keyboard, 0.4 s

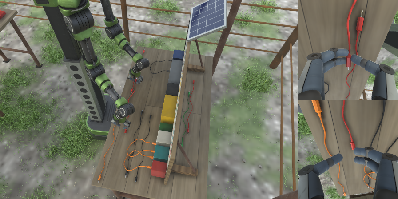R -185 1343 673, 7 100 -6, 97 -9 -21, 24, tips 0 -21 130, 12 20 131, -12 20 131. L -102 1368 1095, 4 100 -1, -98 4 19, 6, tips 0 14 127, 12 -8 130, -12 -10 131. Base. Camera 2248, 0 83 56, 100 0 0

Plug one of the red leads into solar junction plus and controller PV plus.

R> d15 f37 i2 q7 j2 x1 L> x6
